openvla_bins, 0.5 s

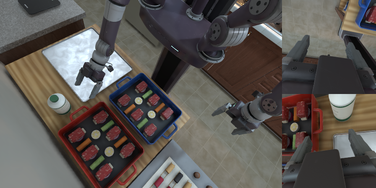R -266 -21 698, -51 79 34, -75 -60 27, 94. L 351 117 610, -15 41 90, -68 -70 21, 94. Base. Camera 774, 15 -41 -90

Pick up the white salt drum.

77 138 135 101 80 144 255 128 128 128 128 128 128 255 128 128 128
